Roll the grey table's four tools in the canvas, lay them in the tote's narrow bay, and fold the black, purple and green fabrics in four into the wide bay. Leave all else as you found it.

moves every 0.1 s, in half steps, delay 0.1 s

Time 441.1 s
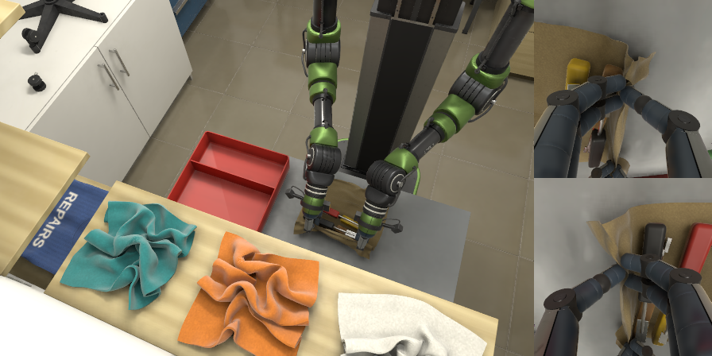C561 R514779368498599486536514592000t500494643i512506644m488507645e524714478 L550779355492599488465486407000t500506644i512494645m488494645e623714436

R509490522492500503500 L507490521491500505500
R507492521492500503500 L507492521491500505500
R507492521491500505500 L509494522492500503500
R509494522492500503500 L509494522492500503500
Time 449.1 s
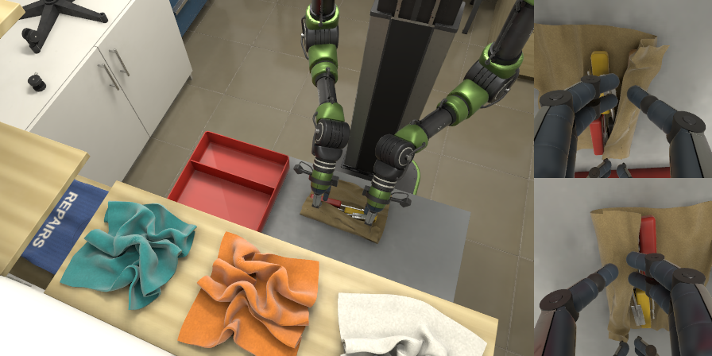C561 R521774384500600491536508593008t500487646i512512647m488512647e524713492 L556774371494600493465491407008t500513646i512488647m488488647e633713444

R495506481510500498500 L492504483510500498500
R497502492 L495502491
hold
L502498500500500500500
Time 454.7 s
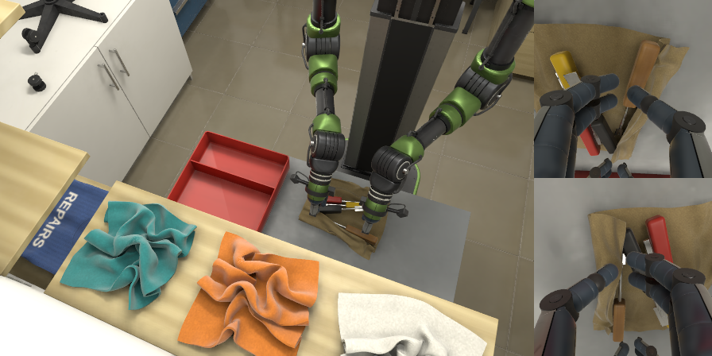C561 R519775380503600499536500593008t500487646i512512647m488512647e524714484 L554775367496600501464500407008t500513646i512488647m488488647e628714440

hold
hold
hold
hold
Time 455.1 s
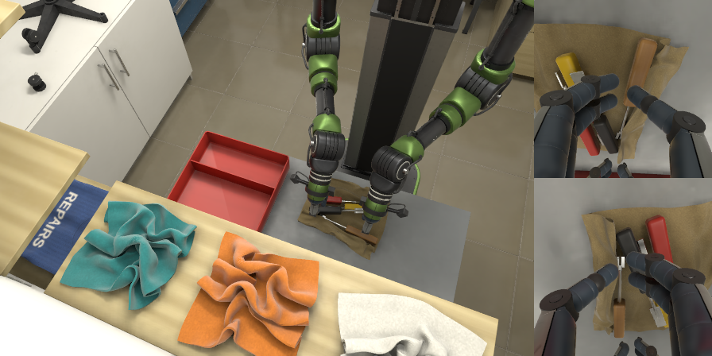C561 R519775380503600499536500593008t500487646i512512647m488512647e524714484 L554775367496600501464500407008t500513646i512488647m488488647e628714440

hold
hold
hold
hold
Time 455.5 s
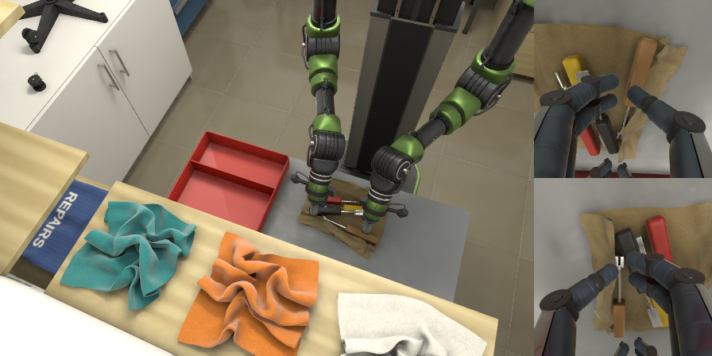C561 R519775380503600499536500593008t500487646i512512647m488512647e524714484 L554775367496600501464500407008t500513646i512488647m488488647e628714440

hold
hold
hold
hold
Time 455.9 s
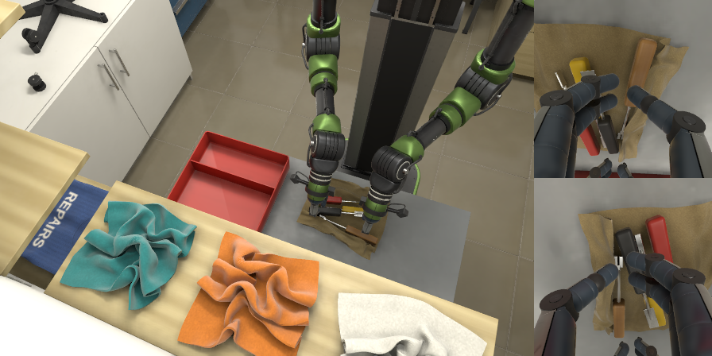C561 R519775380503600499536500593008t500487646i512512647m488512647e524714484 L554775367496600501464500407008t500513646i512488647m488488647e628714440

hold
hold
hold
hold
R506500501500496498500t500499500i500501500m500501500 L506498499t500501500i500499500m500499500
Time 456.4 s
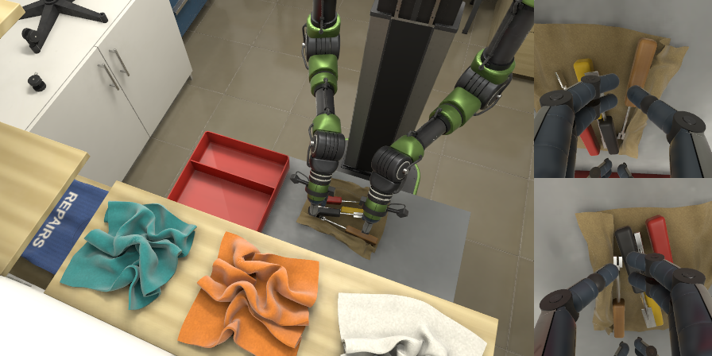C561 R519775380503600499536500593008t500487646i512512647m488512647e524714484 L554775367496600501464500407008t500513646i512488647m488488647e628714440

R512500502498492498500t500491500i500510500m500509500 L512494498502498502500t500510500i500491500m500491500
R520500503498488498500t500488500i500512500m500512500 L523492495503498507500t500518500i500482500m500482500
R524500504498484498500 L529488494503496508500t500524500i500477500m500477500
R528500504498482498500 L533488493503496508500i500481500m500481500
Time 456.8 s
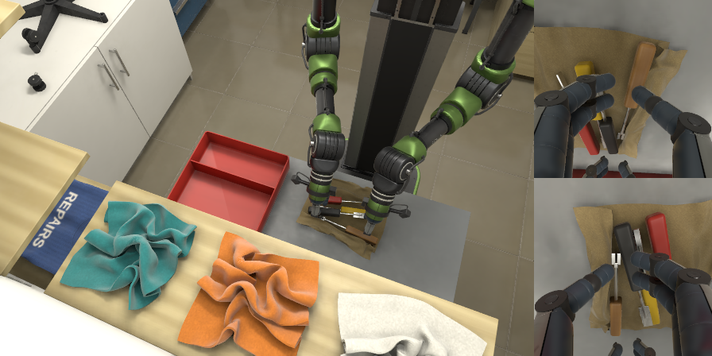C561 R521775380504600499532500595021t500480646i512518647m488518647e524714484 L556774366495600502465500406023t500521646i512481647m488481647e628714440

R528502504498482498500 L531488493503496508500
R528506504498484498500 L532488491503496508500
R526508502498486498500 L531490493503494508500
R524514502498488498500 L533490493503494508500
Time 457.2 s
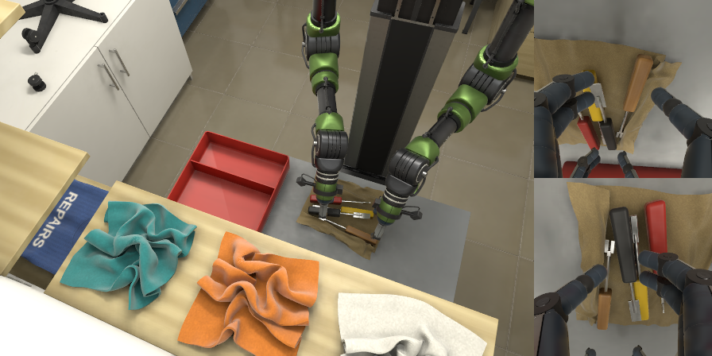C561 R526776381505600498522501598032t500475646i512524647m488524647e524714485 L561772365489599504467500406058t500538646i512463647m488463647e631714443

R520516501 L533492493503492507500
R514516502 L527494494503494505500
R510514501 L521496497504496503500
R506512501 L512498500502498502500
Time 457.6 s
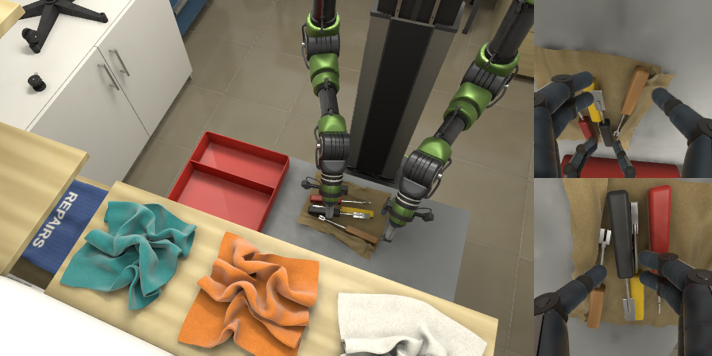C561 R529778381506600498517501599032t500475646i512524647m488524647e524714485 L567771363485599505471501404059t500539646i512462647m488462647e632713446

R502512500
R500514502
R500516502 L500498500
R500518502
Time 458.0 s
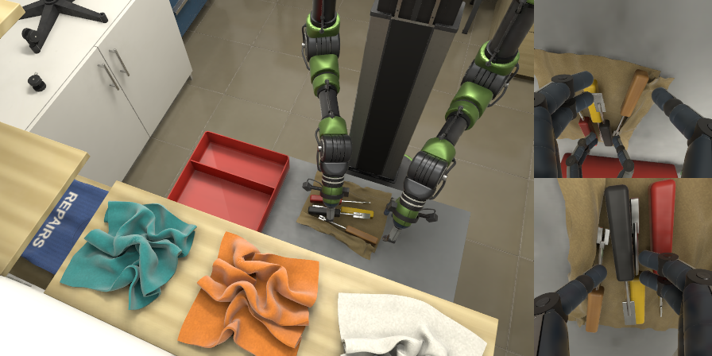C561 R530781380506600498517501599032t500475646i512524647m488524647e524714485 L568771363484598506472501404059t500539646i512462647m488462647e632713447

R500518502
R500516502
R500512500
hold
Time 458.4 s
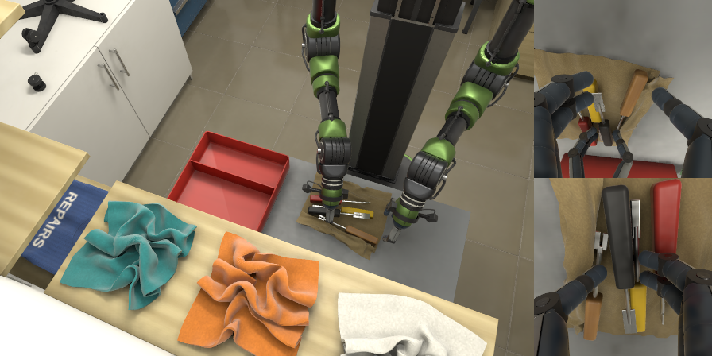C561 R530784381506600498517501599032t500475646i512524647m488524647e524714484 L568771362484598506472501404059t500539646i512462647m488462647e632713447

R502502502
hold
hold
hold
Rt500502499i500498499m500498499
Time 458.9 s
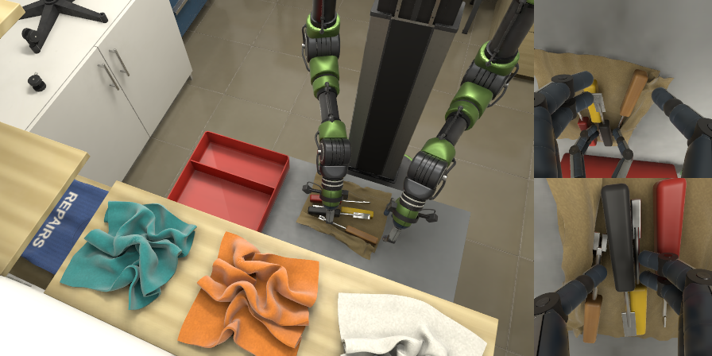C561 R530785381506600498517501599032t500475646i512524647m488524647e524714484 L568771362484598506472501404059t500539646i512462647m488462647e632713447

R500498502t500507498i500495498m500495498
Rt500513496i500490497m500490497
Rt500518493i500486496m500486496
Rt500502501i500496501m500496501
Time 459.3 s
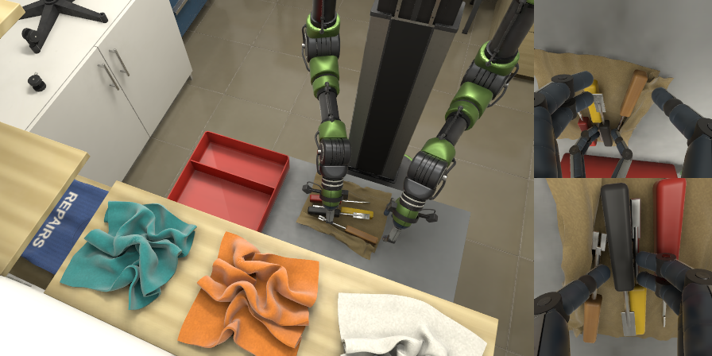C561 R530785381506600498517501599022t500481644i512519645m488520645e524714484 L568771362484598506472501404059t500539646i512462647m488462647e632713447

Rt500500501i500499501m500500501
Rt500508498i500493498m500494498
Rt500518492i500488495m500488495
Ri500487495m500487495
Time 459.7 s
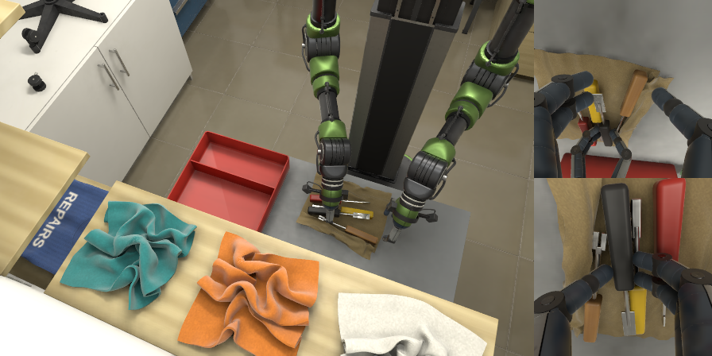C561 R530785381506600498517501599019t500482644i512518646m488518646e524714484 L568771362484598506472501404059t500539646i512462647m488462647e632713447

Rt500518492i500485495m500486495
Rt500517493
hold
Ri500485494
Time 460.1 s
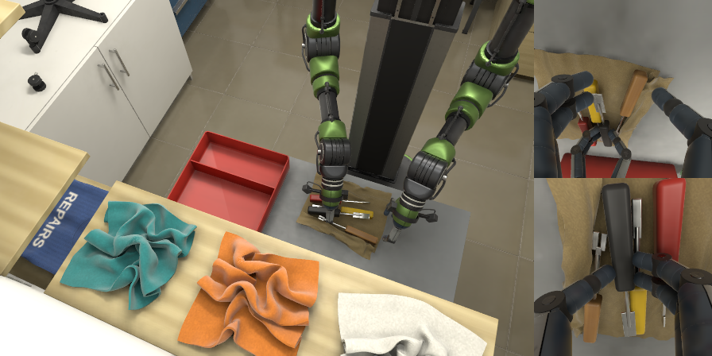C561 R530785381506600498517501599016t500484643i512517646m488517645e524714484 L568771362484598506472501404059t500539646i512462647m488462647e632713447

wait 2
R502492500
R502484502
R501476504
R501472508
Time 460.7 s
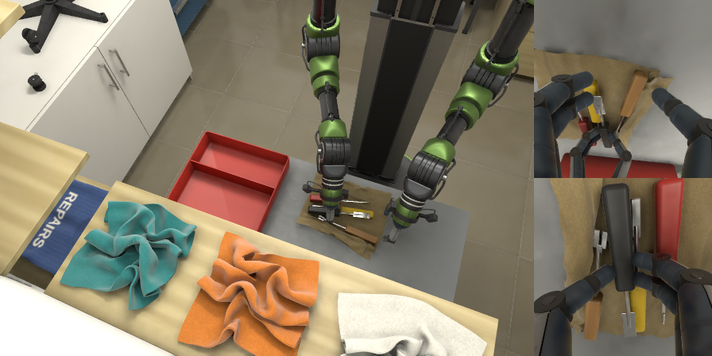C561 R530783381506600498517501599016t500484643i512517646m488517645e524714484 L568771362484598506472501404059t500539646i512462647m488462647e632713447

R502474516500498502500
R502480525501496504500
R504488531501496504500
R505492533501496504500
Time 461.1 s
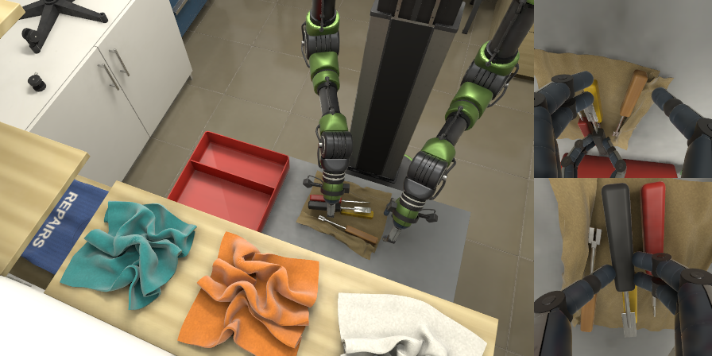C561 R530779383505600498516501599016t500484643i512517646m488517645e524713487 L568771362484598506472501404059t500539646i512462647m488462647e632713447

R505496537501498504500
R505494535501498504500
R505496537503496505500
R505496535501496504500
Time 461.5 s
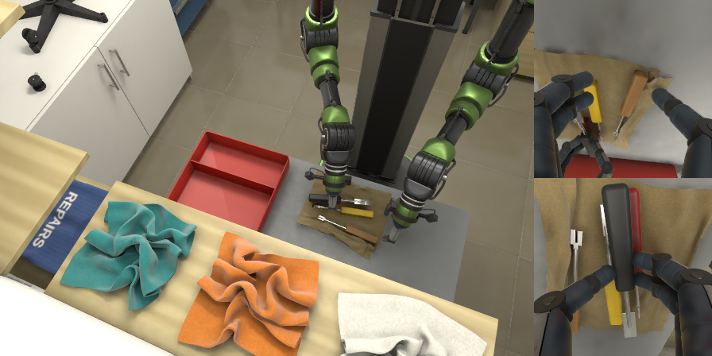C561 R531779389502600499514501599016t500484643i512517646m488517645e523713492 L568771362484598506472501404059t500539646i512462647m488462647e632713447

R505498535501496504500
R505498535501496506500
R505500535
R505504535501498504500
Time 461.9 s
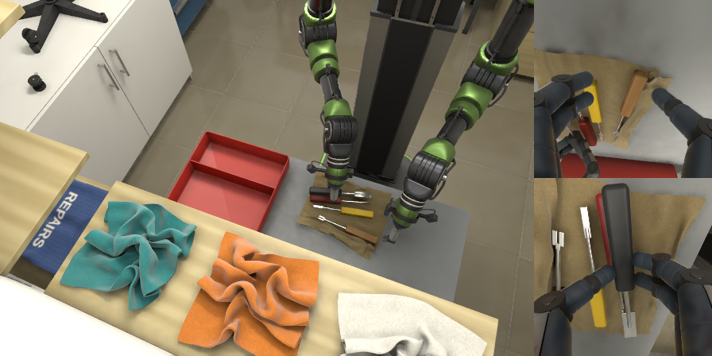C561 R532778395499600500511500599016t500484643i512517646m488517645e522712497 L568771362484598506472501404059t500539646i512462647m488462647e632713446

R506512529
R504518527
R503520519
R502516514
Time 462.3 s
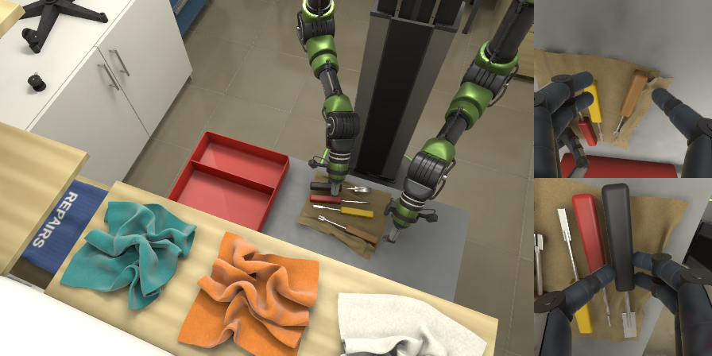C561 R532781400498600501511500599016t500484643i512517646m488517645e520711501 L568771362484598506472501404059t500539646i512462647m488462647e632713446

hold
hold
hold
R502502502
R502504502
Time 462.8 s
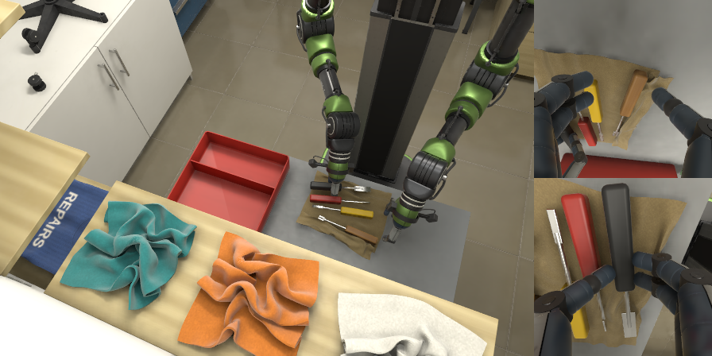C561 R533782402498600501511500599016t500484643i512517646m488517645e520711502 L568771362484598506472501404059t500539646i512462647m488462647e632713446

R502508502
R502512502
R501514504
R501512504
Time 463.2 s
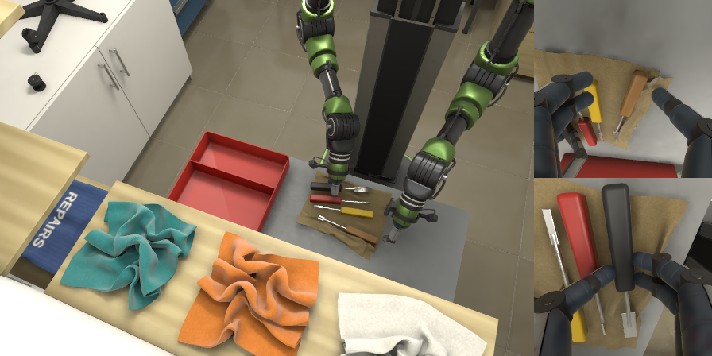C561 R533784402498600501511499599016t500484643i512517646m488517645e520711502 L568771362484598506472501404059t500539646i512462647m488462647e632713446

R500510502
R500508502t500512495i500488495m500489496
Rt500504499i500496499m500496499
Rt500499500i500501500m500501500
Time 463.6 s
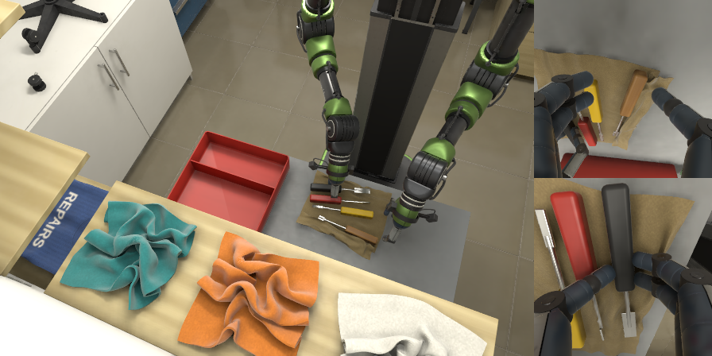C561 R533786402498600501511499599016t500484643i512517646m488517646e520711502 L568771362484598506472501404059t500539646i512462647m488462647e632713446

Rt500498500i500502500m500502500
hold
hold
hold
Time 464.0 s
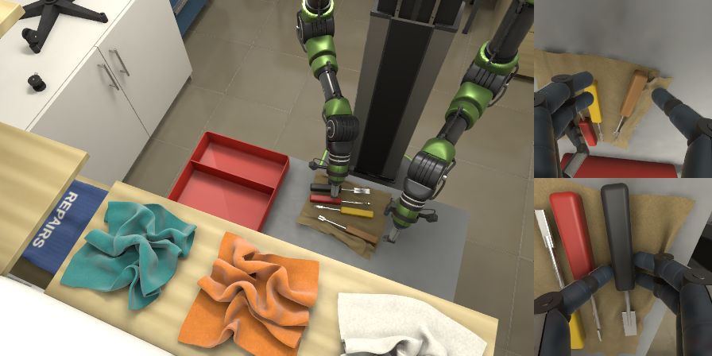C561 R533786402498600501511500599021t500481644i512519646m488519646e520711502 L568771362484598506472501404059t500539646i512462647m488462647e632713446

R502494502
R500488502
R500480502498500498500
R500476502499500496500
R502478502t500499500i500501500m500501500
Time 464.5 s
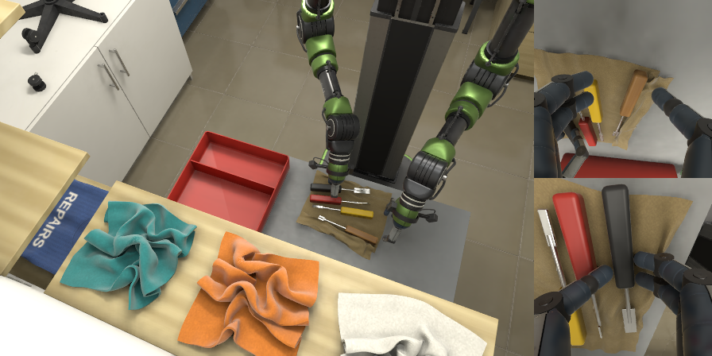C561 R533785402498600501511500599021t500481644i512519646m488520646e520711502 L568771362484598506472501404059t500539646i512462647m488462647e632713446

R500482500t500494501i500506500m500505500
R500490498t500485502i500515501m500514501
R499494496t500478502i500521501m500521501
R499496492t500481501
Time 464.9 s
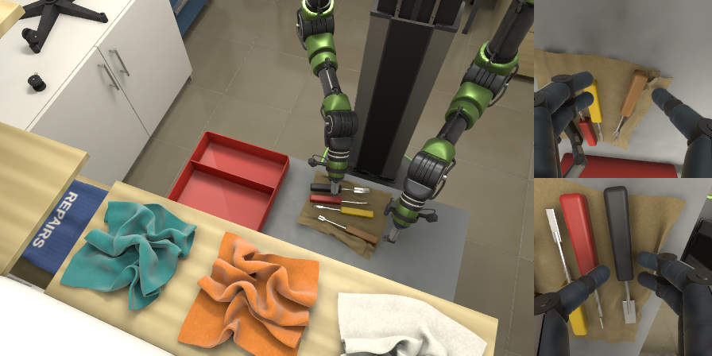C561 R533782402500600500511500599031t500476645i512524646m488524646e520711503 L568771362484598506472501404059t500539646i512462647m488462647e632713446

R498496490i500511500
R496496489
R496498489m500502500
R496498489
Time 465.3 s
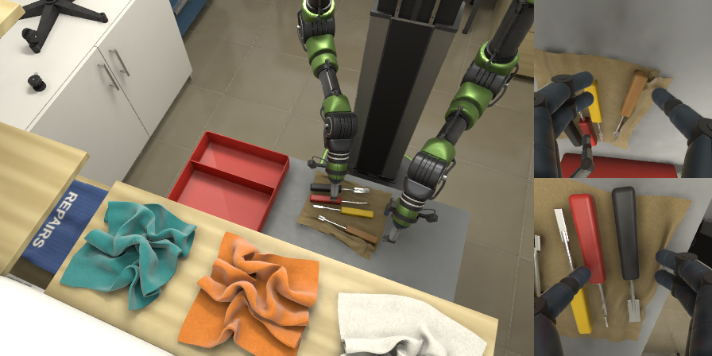C561 R532781400500600500511500599066t500457646i512541647m488541647e521711502 L568771362484598506472501404059t500539646i512462647m488462647e632713446

R498498490
R498498490
R499498494
hold
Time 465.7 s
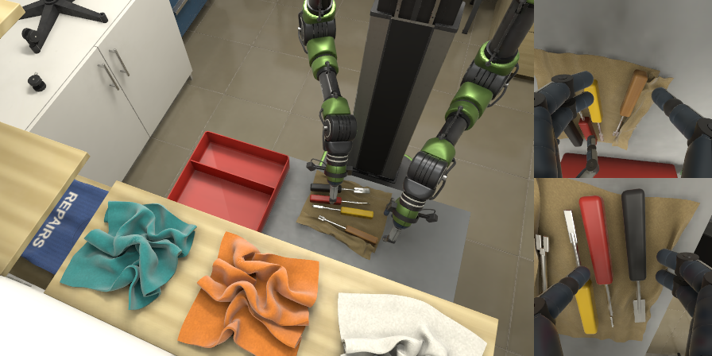C561 R531781398500600500511500599067t500457646i512542647m488541647e521711500 L568771362484598506472501404059t500539646i512462647m488462647e632713446

hold
R500502502
R502508502
R502514502
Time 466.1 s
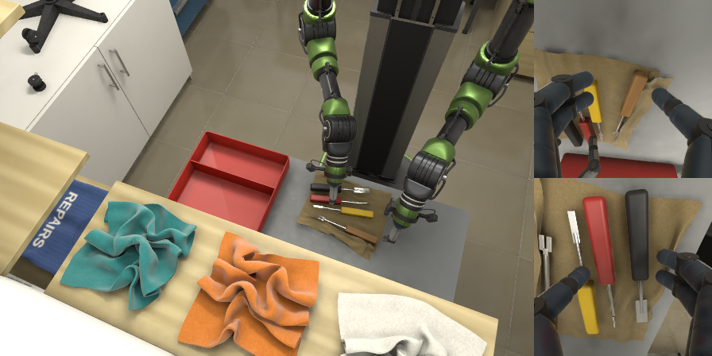C561 R531781397500600500511500599067t500457646i512542647m488541647e521711499 L568771362484598506472501404059t500539646i512462647m488462647e632713446

R502518500
R500520500
R500520502
R500518502
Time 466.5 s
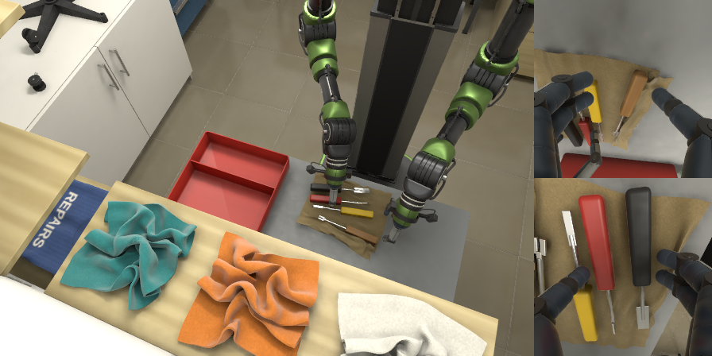C561 R531785397500600500511500599067t500457646i512542647m488541647e521712499 L568771362484598506472501404059t500539646i512462647m488462647e632713446

R500512502
hold
hold
hold
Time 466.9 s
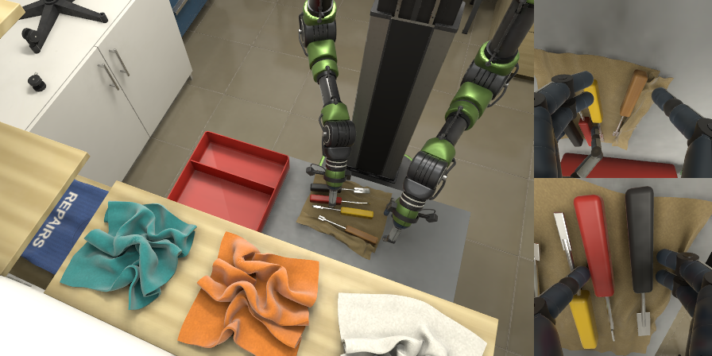C561 R531787397500600500511500599067t500457646i512542647m488541647e521712498 L568771362484598506472501404059t500539646i512462647m488462647e632713446

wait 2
Rt500506500i500496500m500496500
R502500502t500503500i500497500m500498500
Rt500507499i500494499m500494499
Rt500514498i500489499m500489499
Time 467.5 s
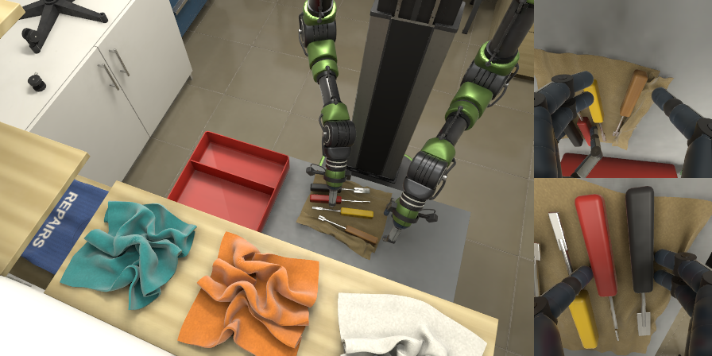C561 R531787397500600500511500599062t500460646i512539647m488539647e521712498 L568771362484598506472501404059t500539646i512462647m488462647e632713446

Rt500519496i500485498m500484498
Rt500514497
Rt500494502i500502501m500503501
Rt500491502i500505501
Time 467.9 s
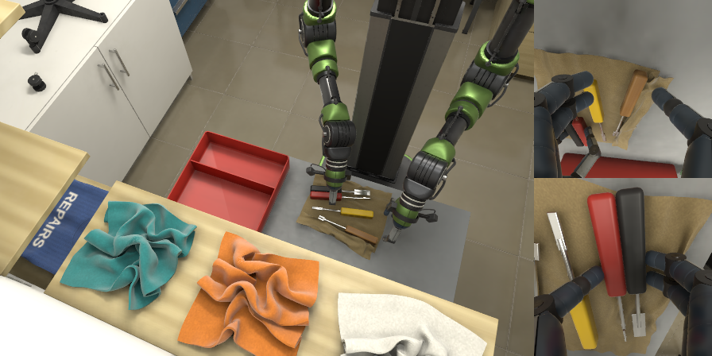C561 R531787397500600500511500599040t500472643i512529646m488530646e521712498 L568771362484598506472501404059t500539646i512462647m488462647e632713446

Rt500490502i500506501m500505501
Rt500496500i500503500
Rt500500501i500501500m500501500
Rt500505500i500496500m500497500
Rt500503499i500497499m500497499
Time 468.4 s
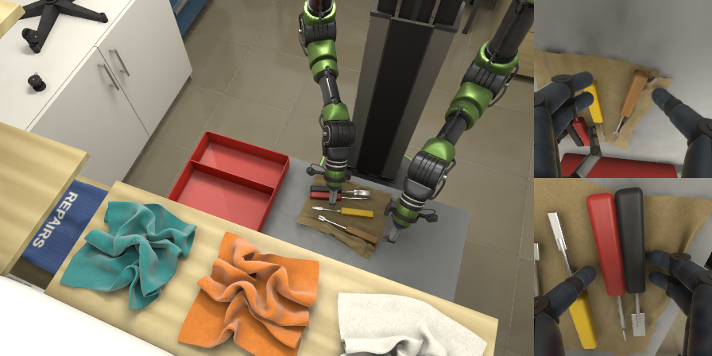C561 R531787397500600500511500599054t500464646i512534647m488534647e521712498 L568771362484598506472501404059t500539646i512462647m488462647e632713446

Rt500511497i500491498m500490498
Rt500503500i500498500m500497500
Rt500509498i500494499m500494499
Rt500513497i500490498m500490498
